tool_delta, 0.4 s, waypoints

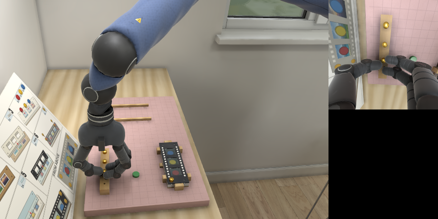R -125 591 577, 0 100 0, 99 0 15, 2, tips 0 -14 159, 15 13 161, -15 8 159. Camera 1502, 3 55 84, 100 -6 0

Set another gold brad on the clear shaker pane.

R500500490500500500499t500505497i500493497m500499499
